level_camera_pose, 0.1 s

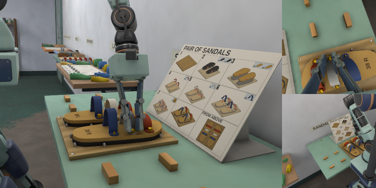R -8 226 606, 14 94 -31, -91 0 -41, 20. Base. Camera 283, 1 23 97, 100 -5 0
R498557402514594469409500459020 B500500500

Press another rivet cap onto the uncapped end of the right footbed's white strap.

R498557401514594469409500459027
